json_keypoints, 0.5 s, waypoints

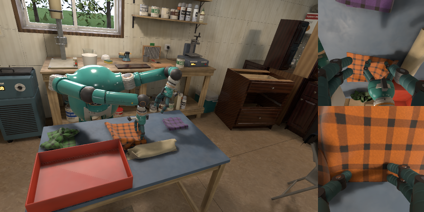R 484 205 20, -7 0 -100, -100 3 7, 64, tips 0 -44 145, 12 37 146, -12 37 146. L 447 345 164, 1 -37 -93, 100 2 0, 67, tips 0 43 146, 12 -41 147, -12 -41 147. Base. Camera 1330 -113 689, -79 40 -46, 40 91 11
{"right": {"points": [492.4, 205.5, 139.7, 525.5, 204.1, 16.9, 441.6, 206.6, 23.1], "thumb": [0.0, -44.3, 145.3], "index": [11.5, 37.1, 146.3], "middle": [-11.5, 36.7, 146.4]}, "left": {"points": [446.4, 388.7, 275.5, 490.7, 345.5, 163.9, 403.8, 343.6, 163.9], "thumb": [0.0, 42.7, 145.9], "index": [11.5, -41.4, 146.8], "middle": [-11.5, -41.1, 147.0]}, "base": [0.0, 0.0, 0.000]}

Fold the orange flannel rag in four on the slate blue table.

{"right": {"points": [485.3, 206.0, 136.7, 524.5, 203.9, 14.4, 433.0, 206.7, 19.4], "thumb": [0.0, -47.0, 145.2], "index": [11.5, 41.3, 146.3], "middle": [-11.5, 41.3, 146.4]}, "left": {"points": [447.0, 389.0, 275.2, 491.2, 345.7, 163.6, 404.4, 343.8, 163.7], "thumb": [0.0, 43.0, 145.9], "index": [11.5, -41.7, 146.8], "middle": [-11.5, -41.5, 147.0]}, "base": [0.0, 0.2, 0.000]}
